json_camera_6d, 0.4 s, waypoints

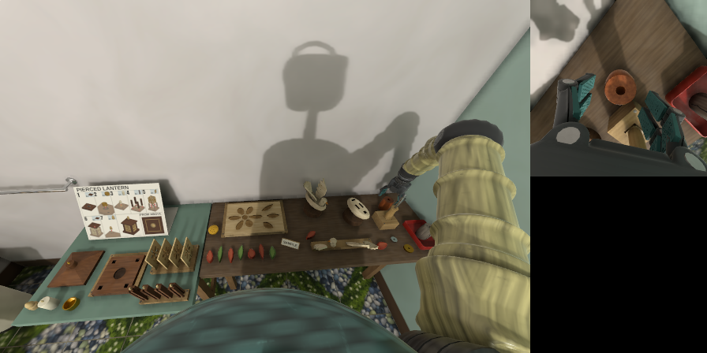R 735 128 1045, 6 69 72, 51 60 -62, 82. Camera 916, 0 -73 -69
{"arm": {"position": [0.735, 0.128, 1.045], "rotation": [0.856, -0.403, 0.323, 0.513, 0.595, -0.618], "gripper": 0.082}}

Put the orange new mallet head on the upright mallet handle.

{"arm": {"position": [0.745, 0.176, 1.096], "rotation": [0.857, -0.403, 0.322, 0.513, 0.598, -0.616], "gripper": 0.082}}
